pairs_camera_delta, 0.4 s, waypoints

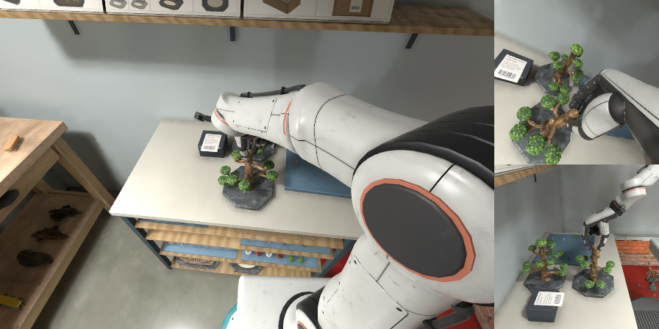R 8 -44 776, 0 65 76, 44 -68 59, 20, tips 21 45 177, 34 89 178, 9 85 179, -14 57 94, -30 55 84. Base. Camera 786, 0 -65 -76

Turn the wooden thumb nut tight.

position x=-2 y=-1 z=+2 rotation rx=-0.3 ry=+28.9 rz=+33.6 grip=-17 thumb thumb_x=+2 thumb_y=+12 thumb_z=-3 index index_x=+0 index_y=-6 index_z=-1 middle middle_x=+0 middle_y=-2 middle_z=-2 ring ring_x=+0 ring_y=+0 ring_z=-5 little little_x=+1 little_y=+1 little_z=-5 | base forward=+0 left=+0 turn_left=+0.0
